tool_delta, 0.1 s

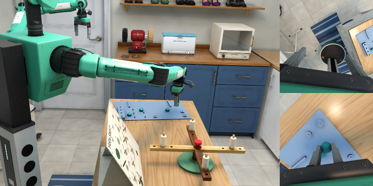R 257 729 1684, 0 100 1, -42 1 -91, 27. L -378 387 2016, 0 100 0, 80 0 -60, 110. Base. Camera 818, 1 37 93, 100 -4 0

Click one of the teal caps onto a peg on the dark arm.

R502503445499500500473 L500500500 B500500500
